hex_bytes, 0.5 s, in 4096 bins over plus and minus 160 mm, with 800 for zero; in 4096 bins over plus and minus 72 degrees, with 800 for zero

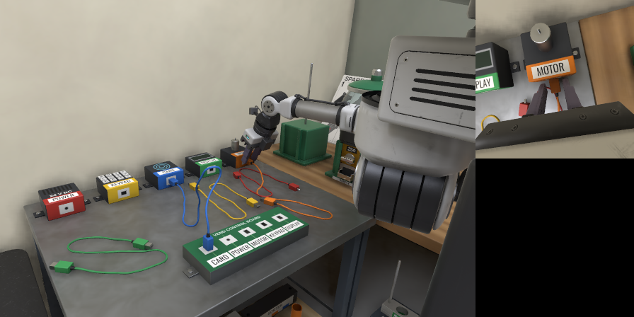R 52 399 1038, -28 90 34, 77 0 63, 32. Base. Camera 1286, 1 36 93, 100 -3 0

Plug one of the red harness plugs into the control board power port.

8A27FE5727F981480BB68800800800
